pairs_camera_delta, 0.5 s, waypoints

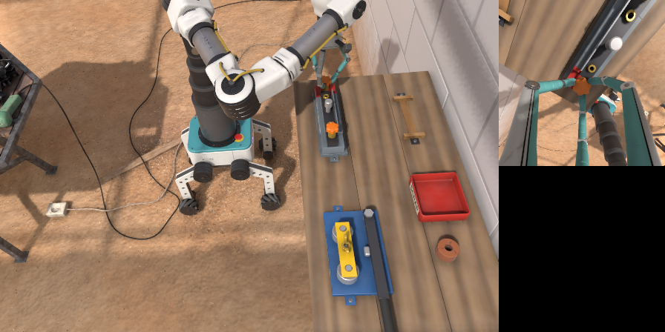R 236 -265 1327, 11 60 80, -99 12 5, 28, tips 0 -20 198, 18 10 199, -17 12 199. Base. Camera 1865, -11 -59 -80

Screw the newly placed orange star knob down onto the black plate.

position x=-1 y=-1 z=+0 rotation rx=+8.6 ry=+45.6 rz=+60.9 grip=+6 thumb thumb_x=+0 thumb_y=+34 thumb_z=-14 index index_x=-42 index_y=-23 index_z=-23 middle middle_x=+39 middle_y=-28 middle_z=-22 | base forward=+0 left=+0 turn_left=+0.0
